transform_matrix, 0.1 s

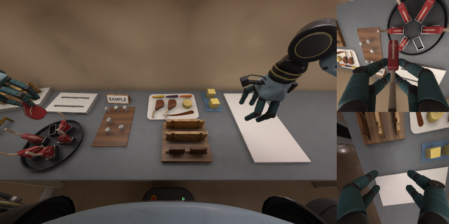R 385 -293 219, 0 1 -100, 99 -14 0, 59, tips 19 -38 131, 19 38 131, -19 37 131, -19 -37 131. L 427 526 221, 8 -33 -94, 3 94 -33, 16, tips 19 17 130, 19 -16 131, -19 -7 130, -19 4 131. Base. Head 0 52. Camera 128 1 529, 62 0 -79, 0 -100 0
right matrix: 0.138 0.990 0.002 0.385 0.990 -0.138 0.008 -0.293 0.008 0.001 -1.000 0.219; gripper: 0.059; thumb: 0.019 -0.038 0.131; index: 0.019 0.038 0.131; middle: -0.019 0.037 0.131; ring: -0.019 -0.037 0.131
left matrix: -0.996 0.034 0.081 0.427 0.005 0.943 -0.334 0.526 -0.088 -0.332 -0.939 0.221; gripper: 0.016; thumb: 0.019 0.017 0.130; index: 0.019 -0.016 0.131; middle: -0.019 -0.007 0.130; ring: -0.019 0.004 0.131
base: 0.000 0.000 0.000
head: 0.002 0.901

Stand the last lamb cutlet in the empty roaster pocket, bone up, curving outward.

right matrix: 0.138 0.990 0.001 0.385 0.990 -0.138 0.006 -0.293 0.006 0.000 -1.000 0.219; gripper: 0.060; middle: -0.019 0.038 0.131; ring: -0.019 -0.038 0.131
left matrix: -0.916 -0.386 0.109 0.432 -0.401 0.873 -0.277 0.588 0.011 -0.298 -0.955 0.208; gripper: 0.001; thumb: 0.019 0.008 0.127; index: 0.019 -0.001 0.125; middle: -0.019 0.008 0.123; ring: -0.019 -0.012 0.122
head: 0.005 0.902
